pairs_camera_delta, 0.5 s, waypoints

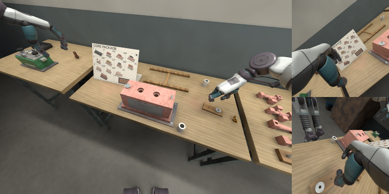R 435 19 601, 0 62 78, -98 14 -11, 28, tips 24 24 133, 25 92 135, 8 54 93. L -462 -241 494, 1 63 77, -49 68 -55, 69, tips 21 -13 153, 29 -103 155, 6 -103 155. Base. Head 0 51. Camera 614, 0 -63 -78

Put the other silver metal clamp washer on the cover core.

R: position x=+83 y=+56 z=+67 rotation rx=-0.2 ry=+9.3 rz=+11.6 grip=+1 thumb thumb_x=+0 thumb_y=+0 thumb_z=+0 index index_x=-1 index_y=-1 index_z=+0 middle middle_x=+0 middle_y=+0 middle_z=+0 | L: position x=+0 y=+0 z=+0 grip=-1 thumb thumb_x=+0 thumb_y=+1 thumb_z=+0 index index_x=+0 index_y=+0 index_z=+0 middle middle_x=+0 middle_y=+0 middle_z=+0 | base forward=+0 left=+0 turn_left=+0.0
